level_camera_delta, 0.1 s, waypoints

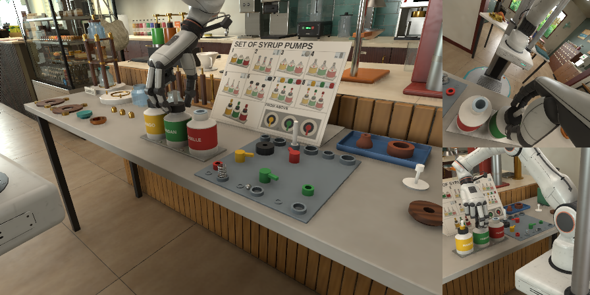R -136 217 795, 0 100 -1, -82 0 -57, 45, tips 21 33 176, 34 100 179, 9 99 178, -15 61 80, -31 60 72. Base. Camera 338, -2 41 91, 100 4 0

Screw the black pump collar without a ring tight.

R500501501500480500509t500496500i500504500m500505500r500498505l501498504 B500500500
